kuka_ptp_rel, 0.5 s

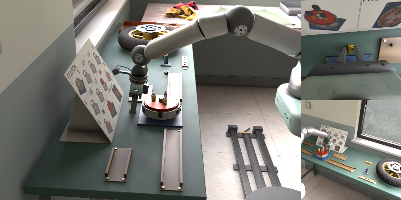R joints -24 61 -32 66 34 53 -12, 725 93 22, 14 0 -99, 3 -100 0, 28. Torso joints 487. Base. Camera 586 1380 700, 5 -90 -44, -100 -6 2

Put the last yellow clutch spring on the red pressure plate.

PTP_REL {A1 0.12, A2 0.46, A3 0.22, A4 -0.11, A5 0.08, A6 -0.40, A7 -0.01}
GRIP(13.9)
